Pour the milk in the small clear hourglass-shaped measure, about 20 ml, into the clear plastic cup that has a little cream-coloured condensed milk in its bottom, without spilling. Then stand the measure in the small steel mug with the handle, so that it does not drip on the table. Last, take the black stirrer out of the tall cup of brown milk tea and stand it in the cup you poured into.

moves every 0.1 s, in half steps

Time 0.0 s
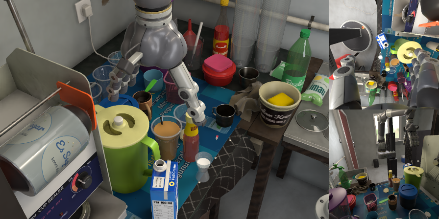C542 R492617388500600500416500554152t500408676i530590678m500590678r470590678e590542374

hold
Ri500503499r500503499
Ri500513494r500513494
Ri500520490r500520490
Ri500528483r500528483
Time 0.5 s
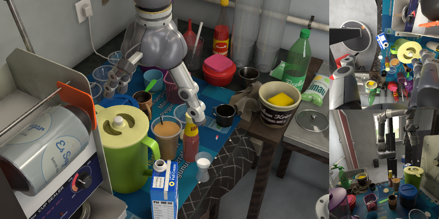C542 R492617388500600500416500554152t500408676i530606671m500590678r470606671e590542374

Ri500522485r500522485
Ri500512491r500512491
Ri500506495r500506495
Ri500503497r500503497
Rt500501500m500499500
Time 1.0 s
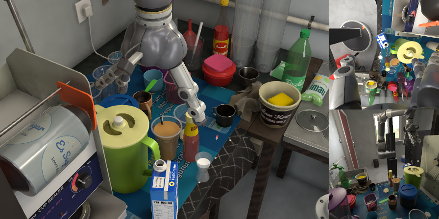C542 R492617388500600500416500554152t500407676i530623659m500590678r470623659e590542374

R502500500500502502500t500509500m500491500
R502502500500506502500t500512500m500488500
R506506503497512506500t500511499m500489499
R508512505497520510500t500509499m500490499
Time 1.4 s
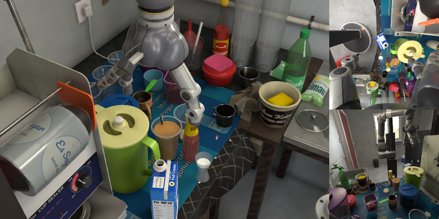C542 R492618388499600500418499557139t500417677i530621660m500580679r470621660e591541373

R515522510497528512500t500508500m500489500
R521532512497532514500t500507500m500488500
R527542517496532516500t500507500m500488500
R532550521496534518500t500507500m500488500
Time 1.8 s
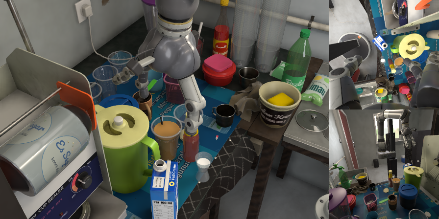C542 R496625391488599499435493575114t500427676i530621660m500564678r470621660e599538370

R536558524494534518500t500507500m500488500
R542566526494534516500t500508500m500488500
R545572529496534516500t500509500m500488500
R549576529496534516500t500509499m500489500
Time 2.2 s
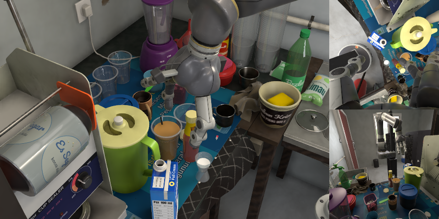C542 R503638396477597500455490589094t500434676i530621660m500552678r470621660e608535365

R551578529496532516500t500510499m500495500
R551580531496534518500t500510500m500496500
R551582531496534518500t500510500
R551580531496534516500t500510500
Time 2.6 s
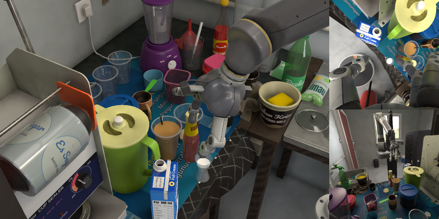C542 R514655402465594504481488597076t500444676i530621660m500544678r470621660e611534364

R547578531496534516500t500503500m500494499
R543578528496534516500t500511499i500501499m500481496r500501499
R540576526496532516500t500501500i500504497m500499500r500504497
R534572525496532516500t500511499i500502498m500492499r500502498
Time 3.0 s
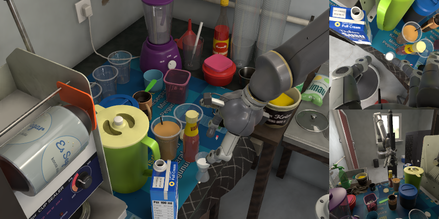C542 R524673409457589512508491599056t500453676i530620661m500533676r470620661e611536373

R526566525497532514500t500501500i500504496m500511502r500504496
R518562522496532516500m500508501
R508554517496530516500
R501544514497526514500
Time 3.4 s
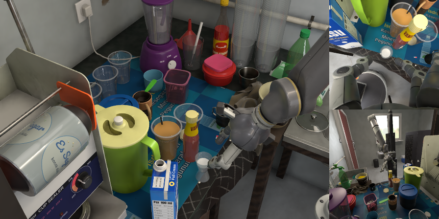C542 R530688415450584521535497593062t500456675i530624657m500542678r470624657e613545395

R495534508499518508500
R494522503499512506500
R496510502
R498504502500502502500
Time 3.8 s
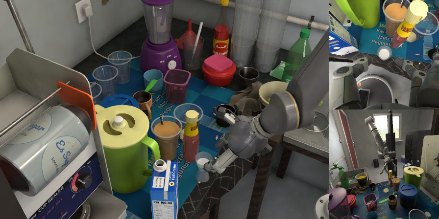C542 R529694416449582526545500589063t500456675i530625657m500542678r470625657e612551405

hold
hold
hold
R498504502
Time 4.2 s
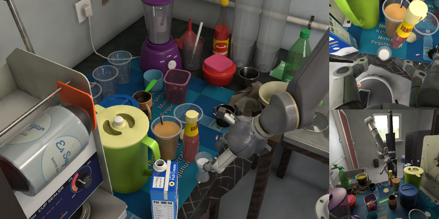C542 R529694417448582526545500589063t500456675i530625657m500542678r470625657e612551405

R494510503
R487518507
R483522508
R483524508
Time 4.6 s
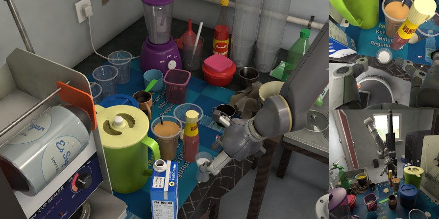C542 R525698418448582526545500589063t500456675i530625657m500542678r470625657e610555409

R485524509
R487520507
R489516505
R494512503
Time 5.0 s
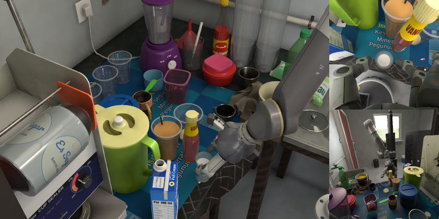C542 R523702420448582526545500589063t500456675i530625657m500542678r470625657e606560414

R496506502
R498502502
hold
R500500500
hold
Rt500504500m500496500
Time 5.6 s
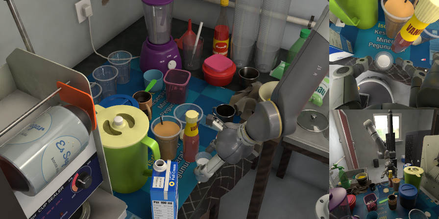C542 R522703420448582526545500589063t500456675i530625657m500542678r470625657e606561415

Rm500495500
Rt500504500
Rt500505500m500495500
Rm500495500
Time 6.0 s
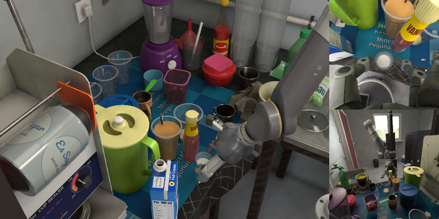C542 R522703420448582526545500589053t500460676i530625657m500537678r470625657e606561415

Rt500504500m500495500
Rt500504500m500495500
Rt500504500m500495500
Rt500504500m500495500
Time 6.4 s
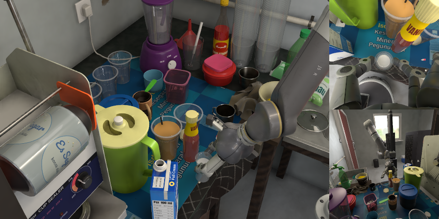C542 R522703420448582526545500589044t500464676i530625657m500532678r470625657e606561415

Rt500501500m500500501
Rt500502500i500499501m500496499r500499501
Rt500505499i500494505m500490497r500494505
Rt500508498i500493506m500486495r500493506
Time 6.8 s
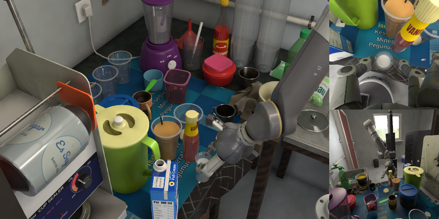C542 R522703420448582526545500589041t500465676i530622659m500530678r470622659e606561415

Ri500492506m500487496r500492506
Rt500509498i500492506r500492506
Ri500492506m500488497r500492506
Ri500492505r500492505
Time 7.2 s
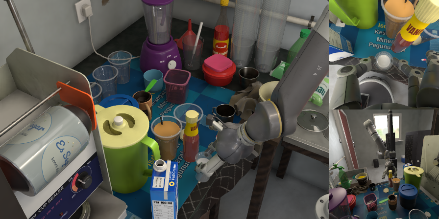C542 R522703420448582526545500589040t500466675i530612667m500529677r470612667e606561415

Ri500492505r500492505
R500496500i500492505r500492505
R500492500i500492505r500492505
R504486502500496498500i500492505r500492505
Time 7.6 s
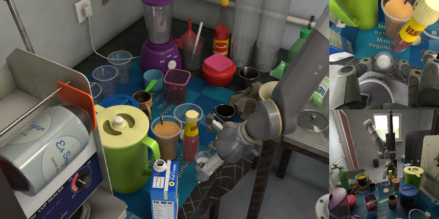C542 R522702420448582526544500590040t500466675i530602673m500530677r470602673e606560414

R508478505500492496500i500492504r500492504
R511470511501484494500
R513462515503478492500
R516456526503470490500
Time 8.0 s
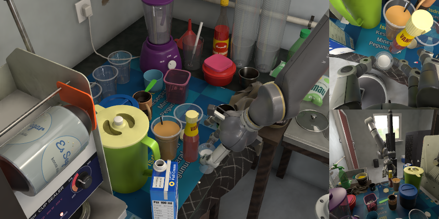C542 R525695423449584520532497595040t500466675i530596676m500530677r470596676e609553407

R519450534503464488500i500498501r500498501
R522448546503458486500
R519448554503454486500
R512448563504452484500
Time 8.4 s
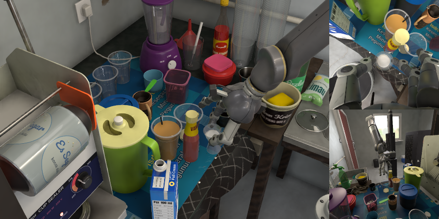C542 R529684433454588507499492600040t500466675i530594677m500530677r470594677e615546398

R507450573504454484500
R499452576504454484500
R492456582504454484500
R480462582504452484500
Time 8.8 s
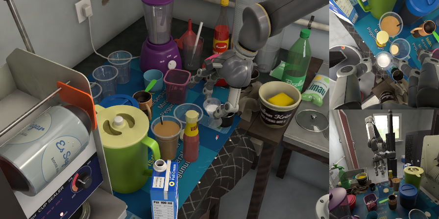C542 R529674447463593496468491594040t500466675i530594677m500530677r470594677e615548402

R472472580504454484500
R469482573504454484500
R467490567506454484500
R469498555505458486500
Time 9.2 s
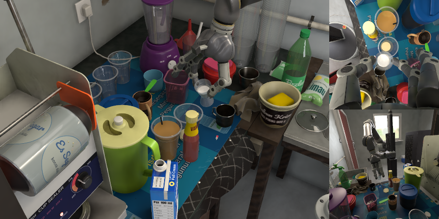C542 R522670465479597487432495573040t500466675i530594677m500530677r470594677e606560414

R472506543503464486500
R479510532503470488500
R484510521505476492500
R491508511504484496500
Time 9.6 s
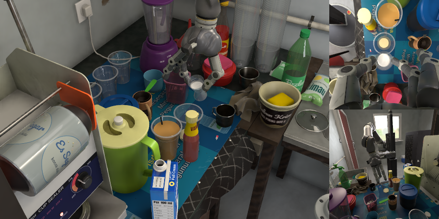C542 R518672471489598485418499557040t500466675i530594677m500530677r470594677e596570420

R496506504502490498500
R498502502
hold
hold
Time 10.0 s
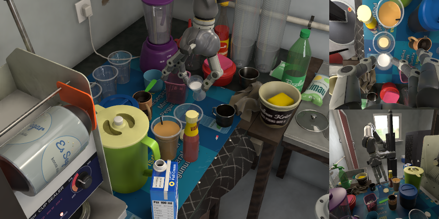C542 R518672472490598485416500554040t500466675i530594677m500530677r470594677e595572421

hold
R500500500
hold
hold
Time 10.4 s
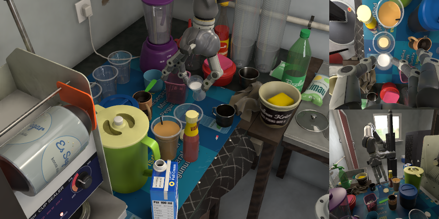C542 R518672472490598486416500555040t500466675i530594677m500530677r470594677e595572421

hold
R500504498502498496500
R500508498507498495500
R498514496513500491500
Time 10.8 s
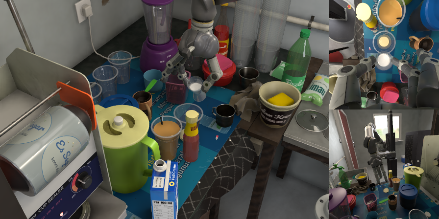C542 R518674472493599489416500554040t500466675i530594677m500530677r470594677e594571420

R498520496519500488500
R497526492525500486500
R497528492528500483500
R497524492528500483500
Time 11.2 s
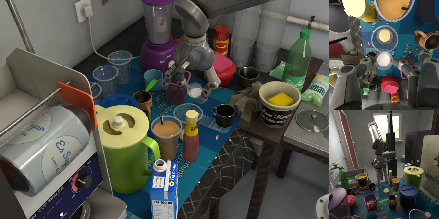C542 R517680471505600507416500554040t500466675i530594677m500530677r470594677e587569414

R495520491526500484500
R495514493523500486500
R495510493523500486500
R495508491523500486500
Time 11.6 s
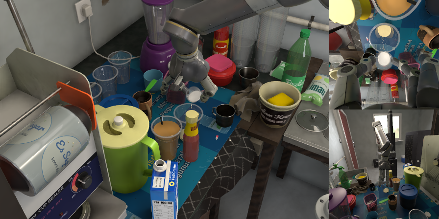C542 R517683470515596524416500554040t500466675i530594677m500530677r470594677e579567407

R495504491521500486500
R495502491519500486500
R497502492519498486500
R497502492521498486500
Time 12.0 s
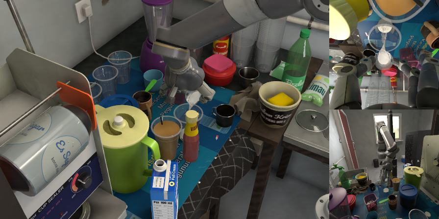C542 R516683469525589538416500554040t500466675i530594677m500530677r470594677e571568401

R495500489521500488500
R495498489521500486500
R497494492521500486500
R495490491523500486500
